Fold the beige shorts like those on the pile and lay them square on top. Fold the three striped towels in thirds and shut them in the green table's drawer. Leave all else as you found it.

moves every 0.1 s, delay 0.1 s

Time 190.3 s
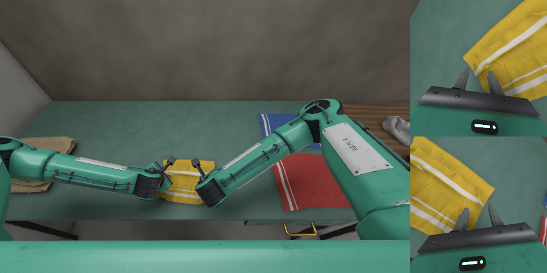C550 R505663331500580559572459556045e581580333 L456663337501580559560547436044e370585305 E500550

R500491489493491495500 L501491487493509505500
R500491489493490495500 L500491489493510505500
R500491490493490495500 L500491489493510505500
R500492490493490495500 L501492490493510505500
R501493492493490495500 L501493491493509505500
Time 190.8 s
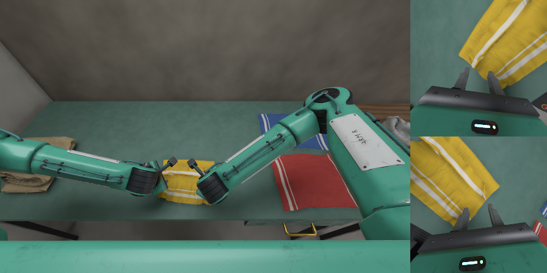C550 R505658325498588548557461572045e582572334 L456658330503588548543542420044e369577306 E500550

R501494492493490495500 L500493492493509506500
R500494493493490495500 L500494493493510506500
R500496494493491495500 L500496494493510505500
R500497496494492496500e499484502 L501497495494508504500
R500498497495493496500e497489501 L501498496495507504500
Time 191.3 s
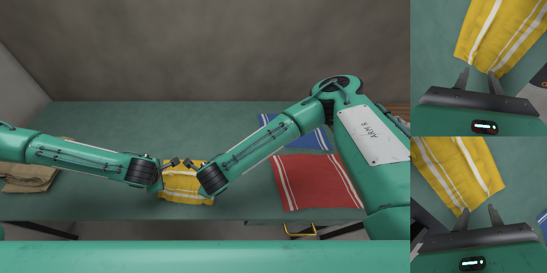C550 R505655322499593536539467586045e582564335 L456655327502593536524534409044e369569308 E500550

R500499498496495497500 L501499498496505503500
R501500498497496498500 L501500498498503502500
L500501498499502501500
L500500499
hold
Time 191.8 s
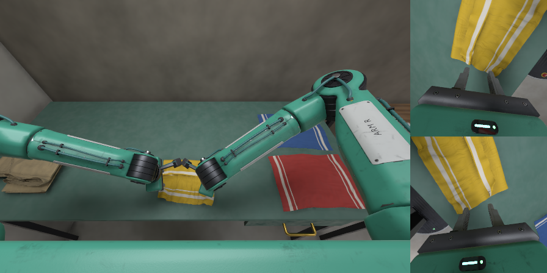C550 R505655321500595531532471590045e582561335 L456655326500595531516531406044e371567310 E500550

hold
R500501499500502500500 L501500499500497500500
R500501500499505501500 L501500500499495499500
R499501501498508502500 L501501500498492499500
R499501501498510502497 L502502500498489498497
R499501501498512502500e500504500 L503502500498487498500
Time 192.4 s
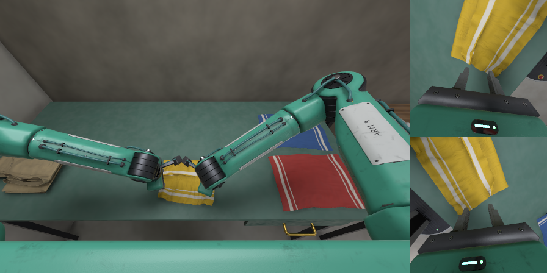C550 R505655321501596530538472588045e582562335 L456655327499596530523529407044e371568311 E500550

R498502502497515502500 L503502501497486498500e505504504
R498502502497515503500 L502502501497485498500
R499503502497515503500 L503502502497485497500
R499504501497515503500 L503503501497484497500
R499504502497515502497 L502503501497484498497
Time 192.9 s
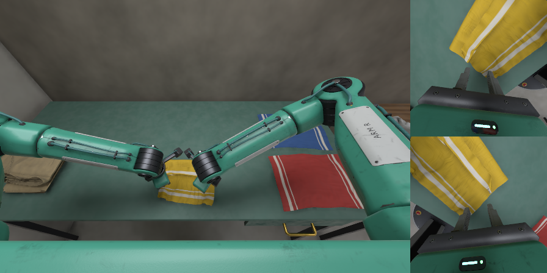C550 R504656323504597524561479576042e583566334 L457656327496597524548523415041e373570312 E500550

R499504502497515502500 L502504501497485498500
R499504502497515503500 L502505501497485498500e502504502
R499504502497515503500 L503505501497485497500e503503502
R499505501497515503497 L503504501497485497500
R499506502497515502500e502506499 L502505501497484498500
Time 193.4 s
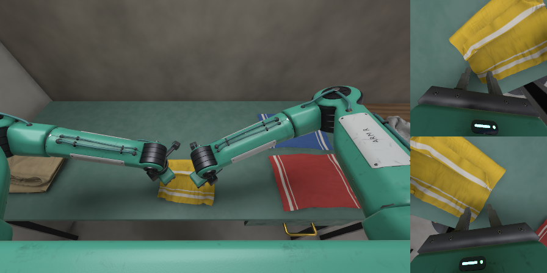C550 R503657324505598517581486557039e585571333 L458657328495598517571516432038e375573312 E500550

R499506502497515502500 L502506501497484498496
R499506502497515503500 L502506501497485497500
R499506501497515503497 L502506501497485497500
R499506501497514503500 L502506501497485498500
R499507502497515503500 L502507501497484498500
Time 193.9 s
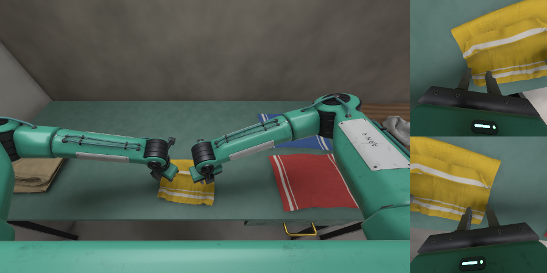C550 R502660325505599509594493533033e587576332 L459660329495599509589508454034e375577312 E500550

R500507502497515502500 L501507502498485497500
R500507502497515502500 L501507502497485497496
R499508502497515503500 L501507501497485498500e501505499
R499508502498514503497 L502508502497485498500e500504499
R500510502498511502500 L501510501498488498500
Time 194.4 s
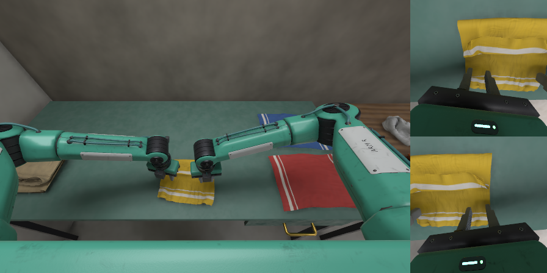C550 R501664327502600503600498506033e589582330 L460664331498600503598503481030e375581311 E500550

R500512502499507501500 L500512502499492499500
R500516502499504501500 L500516502
R500520502e497509498 L501519502
R501518503e496506499 L501518503500500500500
R500513504 L500514504
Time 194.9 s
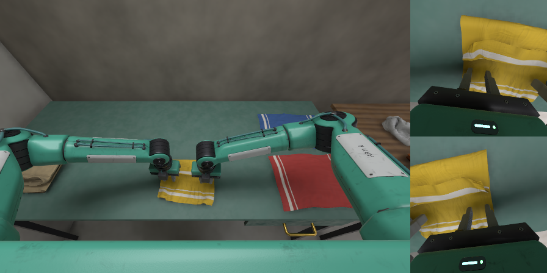C550 R501671328500600500600500494030e589587328 L460671332499600500600501494030e376585310 E500550

R500507506 L500507506
R501503509 L500502509
R501500513 L501500513
R501500516 L501500515
R500500515 L500500516
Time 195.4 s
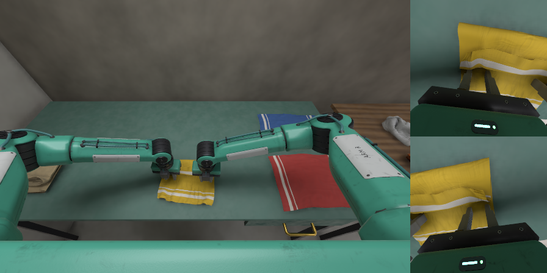C550 R501675333500600500600500494030e589588328 L460675337499600500600501494030e378587311 E500550

R500500514 L500500515
R500500511 L501500511
R500500508 L501500507
hold
hold
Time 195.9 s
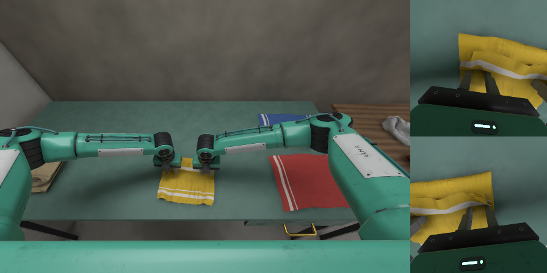C550 R501675340500600500600500494030e588587329 L460675344500600500600500494030e380587313 E500550

hold
hold
R501495500 L500495500e499494502
R501490501 L500490500
R501486504 L500485503
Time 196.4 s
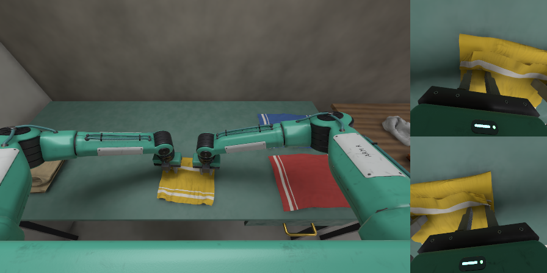C550 R501673341500600500600500494030e588587329 L460673344500600500600500494030e380586313 E500550

R500484508e500487504 L500484506
R500486516 L500487515
R500491523 L501492523
R501498528 L501498528
R501505528 L501504527
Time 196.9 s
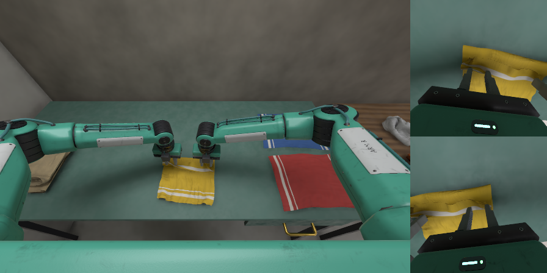C550 R501667349500600500600500494030e588582330 L460667352500600500600500494030e381582315 E500550

R501511519 L500510519
R500514509 L501514509e508504504
R500514502 L500514502
R500512500 L500512500
R500508499 L500508499
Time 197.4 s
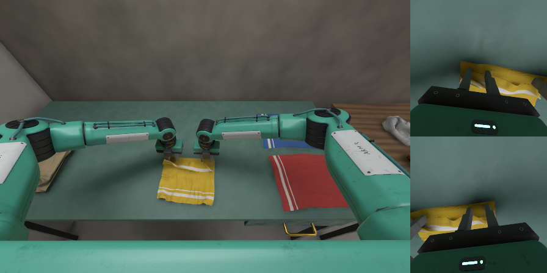C550 R501673356500600500600500494030e585585330 L460673359500600500600500494030e385584317 E500550

hold
hold
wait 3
R501500497 L500500497
R501500495 L500500495
R500501493 L501501492
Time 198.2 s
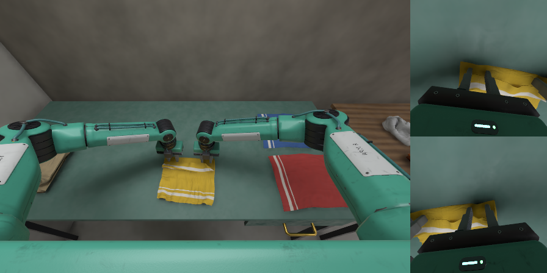C550 R501674356499600500600501494030e585586330 L460674359500600500600500494030e385585317 E500550

R499501490 L501501490
R500501488e501498500 L500501488
R500501487 L500501487
R500500486 L500501487
R500500486 L500501487
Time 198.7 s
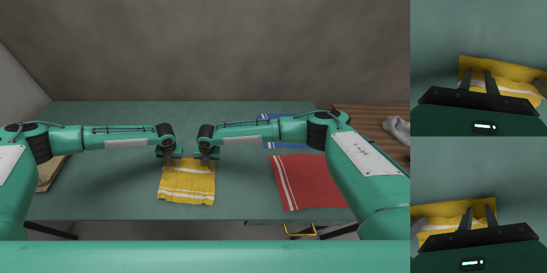C550 R501675351499600500600501494030e586586330 L460675354500600500600500494030e384585316 E500550

R500500487 L500500486
R500501487 L500500486
R500501487 L500500487
R500501488 L500501487
R500501489 L500501488
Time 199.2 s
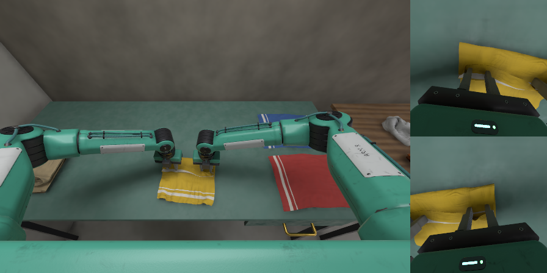C550 R501675344500600500600500494030e587587329 L460675347500600500600500494030e381586314 E500550

R500501490 L500500489
R501500493 L500500492
R501500495 L500501495
L500501497
hold
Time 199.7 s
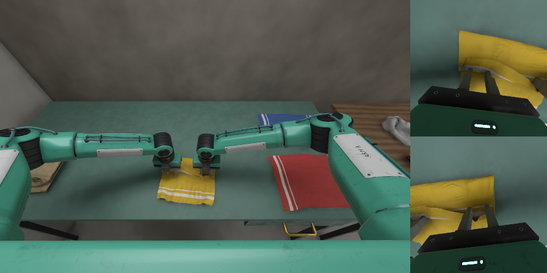C550 R501675340500600500600500494030e588587329 L460675343500600500600501494030e380587312 E500550

hold
R500500497 L501500497
R500501494e500498501 L501500495
R500501492 L500501492e498498500
R499500491 L500501490
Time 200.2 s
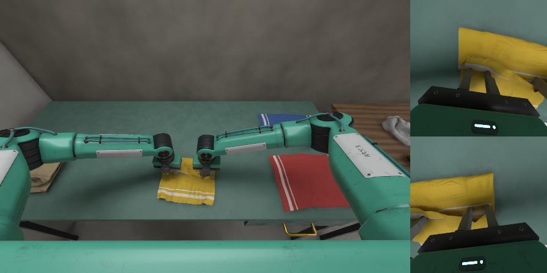C550 R501675339500600500600500494030e588587329 L460675341500600500600500494030e379587312 E500550

R500500490 L500500490
R500501490 L500501489
R500501491 L500501489
R500500492 L500501490
R500500494 L500501492
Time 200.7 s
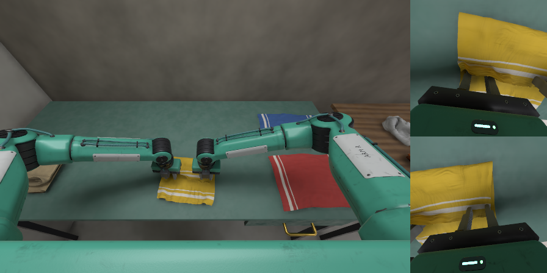C550 R501674334500600500600500494030e588588328 L460675336500600500600500494030e378586311 E500550

R500500495 L500500494
L500500496
hold
hold
hold
R500496499501500500500 L501495498
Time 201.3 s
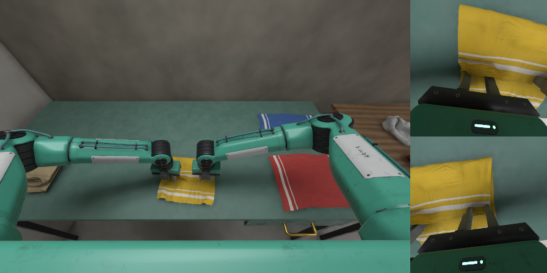C550 R501674333500600500600500494030e589588328 L460675334500600500600501494030e377587310 E500550

R500492499502500500500 L500489497
R501487499503500500500 L500483497
R501484498505500500503 L500481498
R500483496509500499503e500487504 L501481502
R500486493512500499500 L500483507
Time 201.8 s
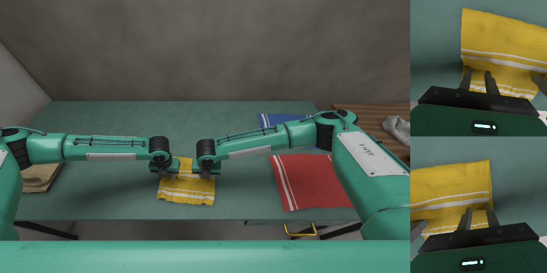C550 R501668333500600506600501494033e590585329 L460667334500600500600500494030e376584310 E500550

R500489488513500499500 L500487512e502490505
R500491484514500499503 L500491517e503491506
R500493482514501499500 L501495520
R500496481514501499500 L501500521
R500498480515501499500 L501505522
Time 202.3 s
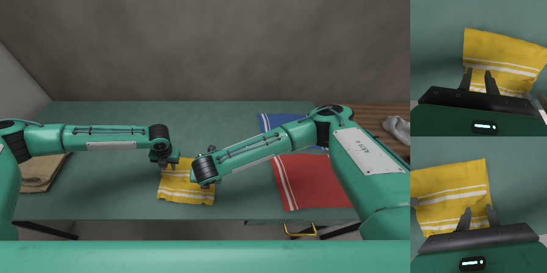C550 R501663325502595531600500493036e587583330 L460662342500600500600500494030e377580312 E500550

R500498480515501499504e480509501 L501509522
R500498480514501499500e478509501 L500512519
R499499480514501499500e477512500 L500513513
R500501481514501499500e475515498 L500514507
R500503483514500499500 L500514503
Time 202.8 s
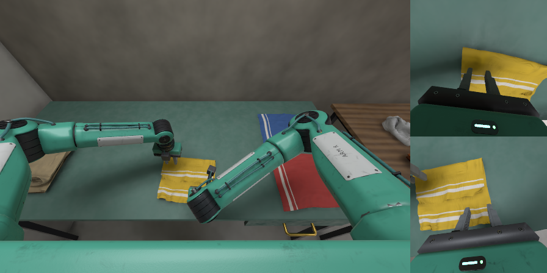C550 R501662315504583555600500492040e577589331 L460668352500600500600500494030e381582315 E500550

R500505486512500499500 L501513500
R500505488510500499500 L501511500
R500505491508500499500 L501509500
R500504494505500499500 L500506499
L500503499
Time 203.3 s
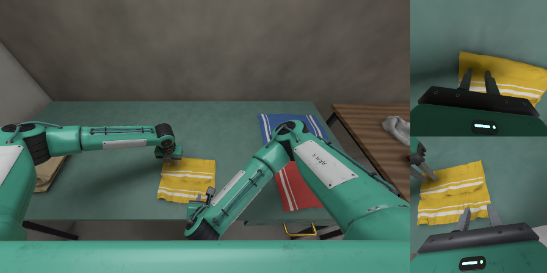C550 R501664309505571570600500492040e566596329 L460674352500600500600500494030e383585315 E500550

R500501498501500500500
hold
hold
R500501500 L500495498502500500500
R500502500 L500488496503500499500
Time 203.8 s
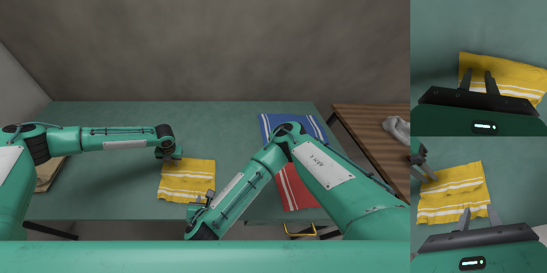C550 R501665309505570571600500492040e564598328 L460674352500600500600500494030e383585315 E500550

R500504499 L501483492505500499500
R499504498 L500481489507500500503
R498504499 L499482485510501500500e486490493
R499503499500501500500e496500500 L499485480513501499500e484492490
R499503499 L499488476514501499500
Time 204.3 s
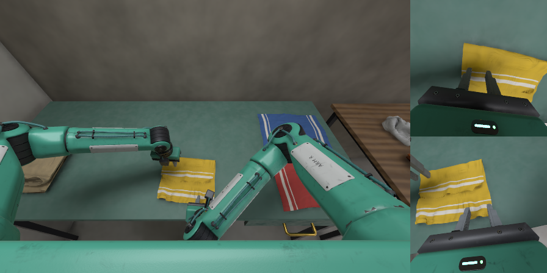C550 R500666309506571571600500492040e564598328 L460665347501599514600500493033e377581312 E500550

R499503499500501500500 L498490474513501499500
R499503499 L498494474513501499500
R499503499 L498498474513501499504
L499500475513500499500
R500502500 L499502476514500498503
